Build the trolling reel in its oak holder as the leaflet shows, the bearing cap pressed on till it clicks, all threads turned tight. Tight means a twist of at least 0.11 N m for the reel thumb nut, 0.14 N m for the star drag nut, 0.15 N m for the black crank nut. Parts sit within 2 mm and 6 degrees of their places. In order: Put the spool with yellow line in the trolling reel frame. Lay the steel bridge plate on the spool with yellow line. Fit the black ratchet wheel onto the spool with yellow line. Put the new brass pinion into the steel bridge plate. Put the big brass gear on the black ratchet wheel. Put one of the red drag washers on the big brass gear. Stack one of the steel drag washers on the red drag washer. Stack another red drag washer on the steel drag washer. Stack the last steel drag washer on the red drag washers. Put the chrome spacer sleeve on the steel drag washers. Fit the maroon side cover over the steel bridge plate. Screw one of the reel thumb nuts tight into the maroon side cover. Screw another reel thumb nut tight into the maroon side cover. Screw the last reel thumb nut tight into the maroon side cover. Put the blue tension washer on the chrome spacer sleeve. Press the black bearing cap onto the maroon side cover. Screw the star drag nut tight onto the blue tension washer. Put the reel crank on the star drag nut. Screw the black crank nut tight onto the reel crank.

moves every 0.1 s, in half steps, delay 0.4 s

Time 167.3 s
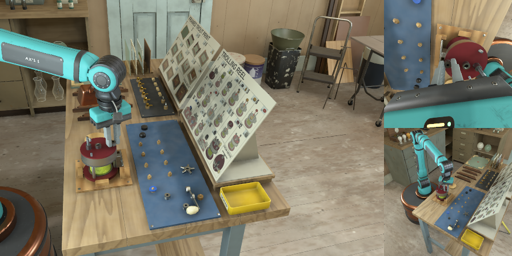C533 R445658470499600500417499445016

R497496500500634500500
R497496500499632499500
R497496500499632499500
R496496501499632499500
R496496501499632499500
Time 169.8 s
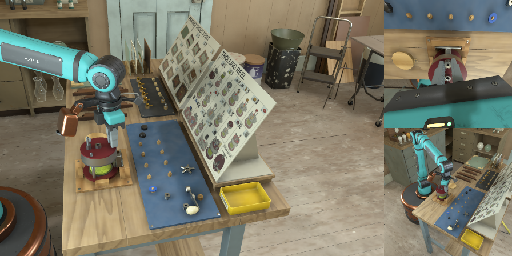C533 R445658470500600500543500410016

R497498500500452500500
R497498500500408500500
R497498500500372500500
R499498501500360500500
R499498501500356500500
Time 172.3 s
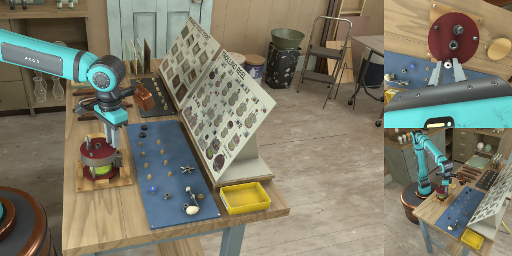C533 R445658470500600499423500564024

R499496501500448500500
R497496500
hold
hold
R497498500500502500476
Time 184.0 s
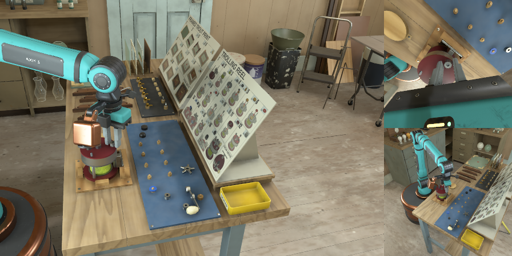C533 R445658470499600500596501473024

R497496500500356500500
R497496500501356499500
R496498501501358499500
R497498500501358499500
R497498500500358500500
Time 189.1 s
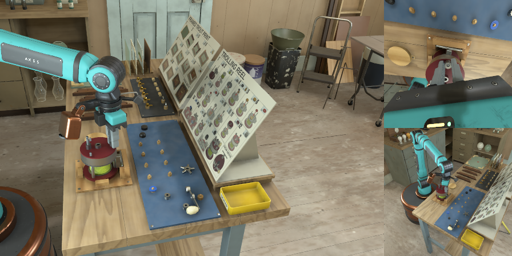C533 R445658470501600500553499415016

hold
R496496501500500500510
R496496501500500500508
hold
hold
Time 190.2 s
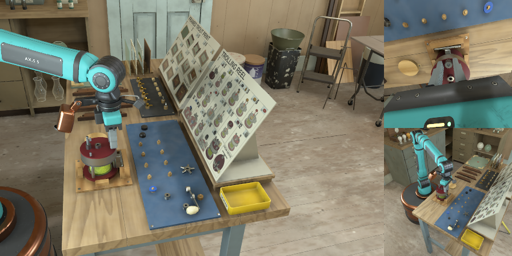C533 R445658470500600500534500406024

R540492472500396500503
R547502468500392500500
R550508465500390500500
R553514462500390500500
R555518459500392497500
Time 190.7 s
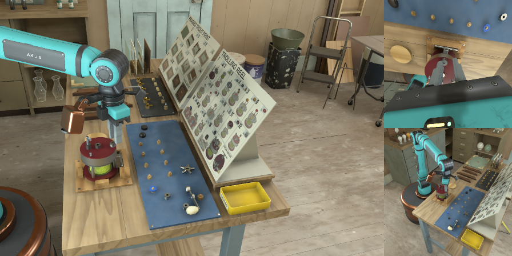C533 R449652468500600500568500427026

R558524459500392497500
R560526458500392497500
R560528458499390499500
R561530456499390499500
R561532456500390500500
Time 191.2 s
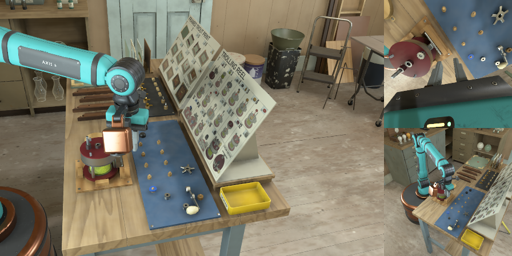C533 R460655460499600500600501498027

R561536456500392500500
R561538456501392499500
R560540458500392497500
R558542459500396497500
R553540462500404497500
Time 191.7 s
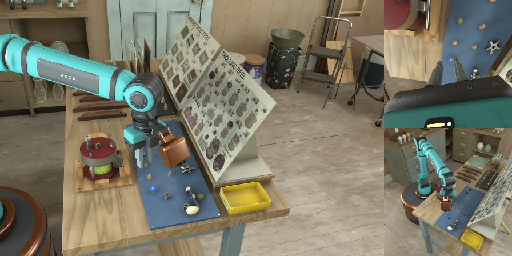C533 R474662451499600500571501571027

R541536470500422500500
R528526480500442500500
R516514490500466500500
hold
hold
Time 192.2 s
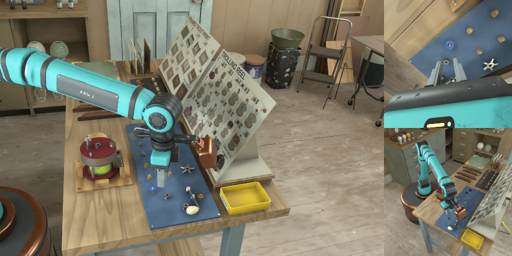C533 R486671442500600500503500600027

R497496500
hold
hold
R497508500500494500500
R497520500500488500500
R497532500500486500500
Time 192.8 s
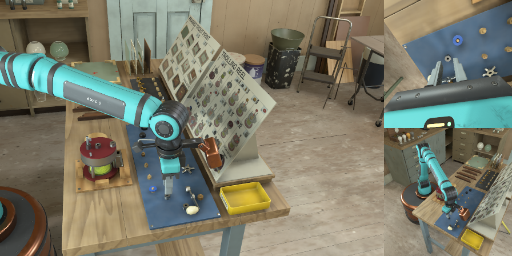C533 R489674440500600500483500598027

R497532500500488500500
R496528501
R497522500
R497514500
R497506500
hold
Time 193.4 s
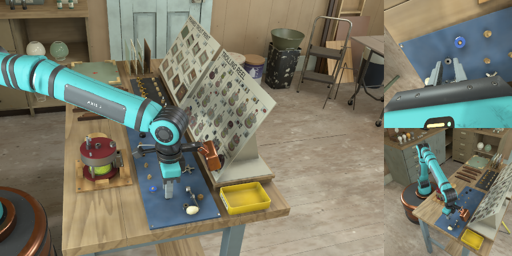C533 R489679440499600500476500597027

hold
R497496500500498500473
hold
hold
hold
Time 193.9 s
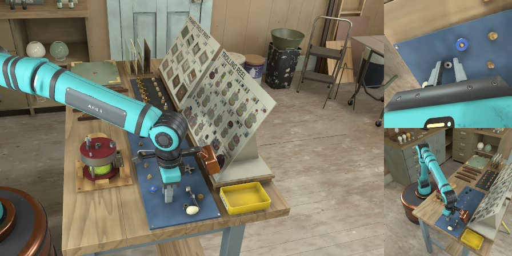C533 R489682440499600500475500597027

R499494501
R496480501500496497500
R493462504500486497500
R477438511500458500500
R462420521500430500500
R440410534500408500500
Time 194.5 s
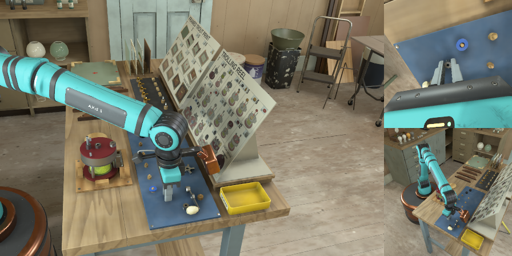C533 R489682440499600500474500597016

R423404542500398500500
R412406548500396500500
R406412550501394501500
R404418550501396501500
R398422553500396503500
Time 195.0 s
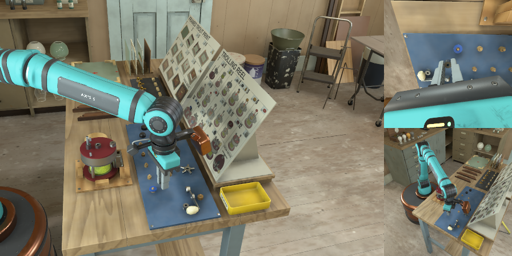C533 R484671443500600500444500583016

R395426556500394503500
R392432559500392503500
R391442560501392501500
R389454559501392501500
R388468560500392500500
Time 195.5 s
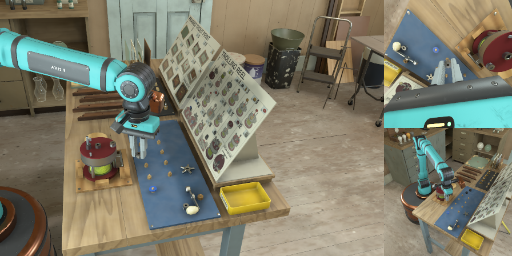C533 R466653453501600500402501520016

R392486559500392500500
R402510555499402501500
R416530546500416503500
R440542534500438503500
R459540521501458501500
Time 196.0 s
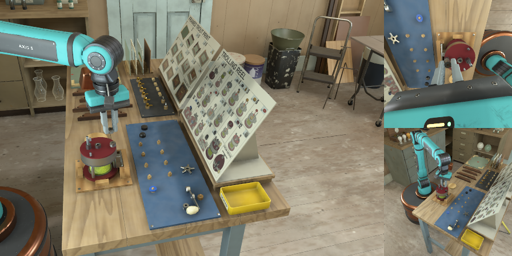C533 R443642466501600500417500444016

R479528510500478500500
R489512506500490500500
R496502501
hold
hold
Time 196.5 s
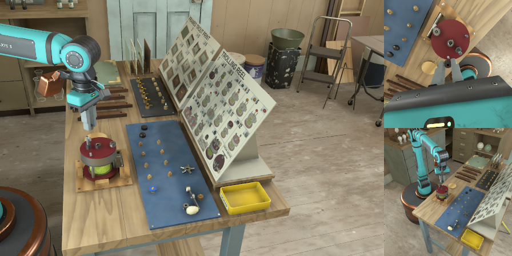C533 R427647474500600500461500408016

R497508500
R499518501
R499528501
R500528500
R497524500
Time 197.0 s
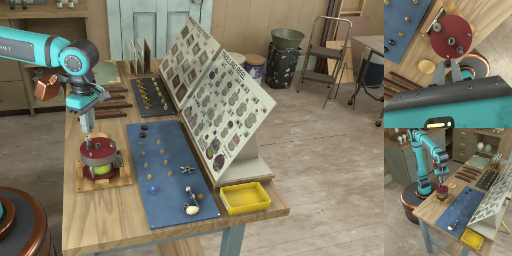C533 R426649475500600500465500406016

R497520500
R497518500
R497516500
hold
hold
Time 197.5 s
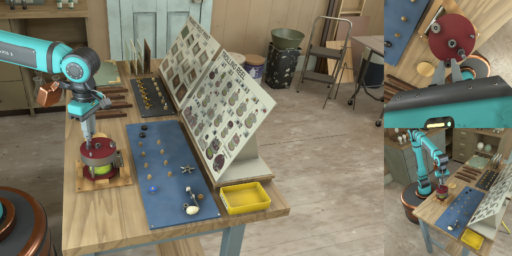C533 R427655475500600500465500406016

hold
R497500500500546500500
R497500500500592500500
R497500500500632500500
R497500500500642500500
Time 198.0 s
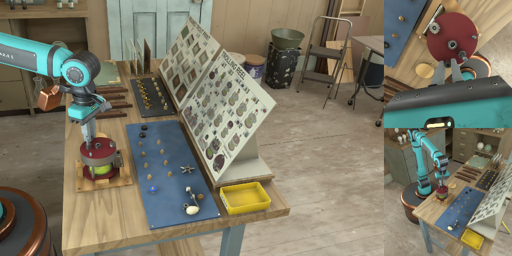C533 R427657475500600500465500406016

R497500500500644500500
R497500500500644500500
R497500500500644500500
R497500500499644499500
R497500500499644499500
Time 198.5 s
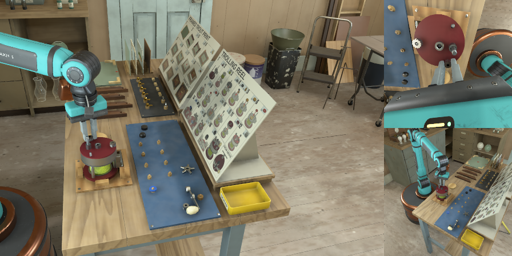C533 R426657475500600500412500452016

R497500500499644499500
R497500500500644500500
R497500500499644499500
R497500500499644499500
R497500500499644499500
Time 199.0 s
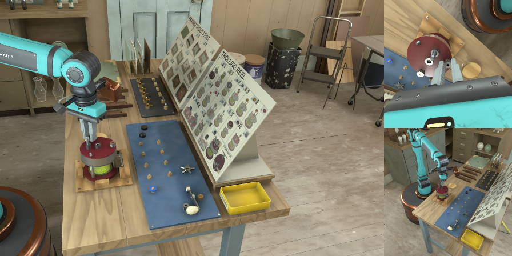C533 R426657475500600500415500552016

R497500500499644499500
R497500500499644499500
R497500500500644500500
R497500500500646500500
R497500500499646501500
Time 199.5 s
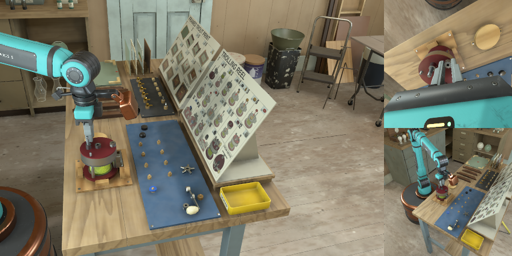C533 R426657475500600500502500600016

R497500500499644501500
R497500500499644501500
R497500500500644500500
R497500500500644500500
R497500500500644500500
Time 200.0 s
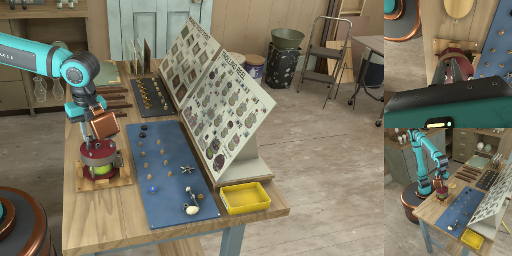C533 R426657475500600500588500547016

R497500500501644501500
R497500500501644501500
R497500500501644501500
R497500500501636501500
R497500500501598501500
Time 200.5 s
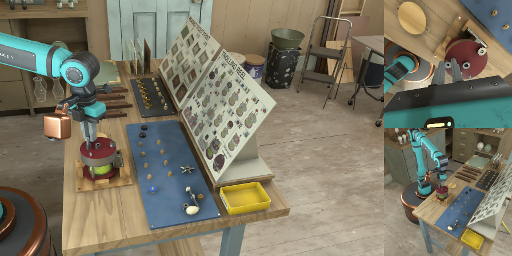C533 R426657475501600500585499448016

R497500500501552501510
R497500500500516500508
hold
R496498501500500500500
R496498501500492500500
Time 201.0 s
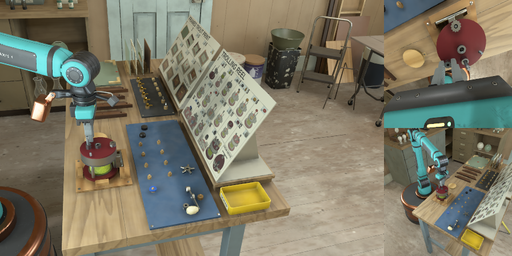C533 R427658475500600500510500400016

R496498501500454500500
R497498500500408500500
R497496500500372500500
R497496500500360500500
R497496500500358500500
